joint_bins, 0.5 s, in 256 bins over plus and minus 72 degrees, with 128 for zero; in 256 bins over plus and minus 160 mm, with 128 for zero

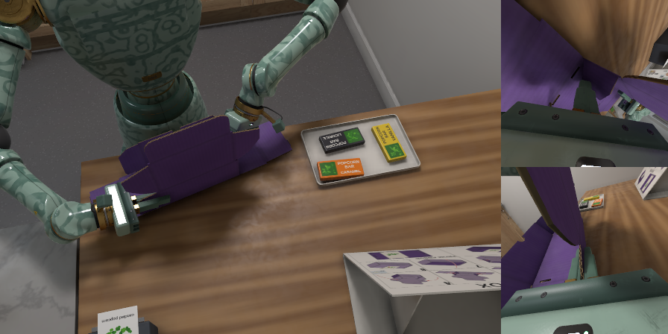R joints 65 37 -59 75 -65 71 -106, 583 -86 47, -1 97 -24, 100 1 0, 3. L joints 94 49 -94 115 -120 49 -94, 537 91 38, 30 -56 -77, 39 -66 64, 0. Torso joints 195. Base. Camera 1046 -54 876, -47 19 -86, 40 92 -2

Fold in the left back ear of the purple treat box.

130 127 127 125 130 132 133 0 130 161 133 148 131 126 129 0 128 128 128 128
